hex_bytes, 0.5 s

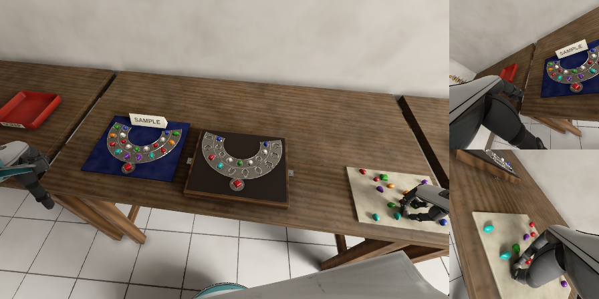R 503 573 221, 0 100 2, -38 -2 93, 4, tips 15 32 125, 16 58 126, 7 44 72. L -372 395 218, -1 100 1, 53 2 -85, 96, tips 15 12 123, 21 -106 124, 4 -106 125. Base. Head -12 53. Camera 595, 0 80 60, 100 0 0

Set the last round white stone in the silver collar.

81D8256E68048017E3FFF800800800800800800800800800800800800800800800000800800800800800800800800800800800800800800
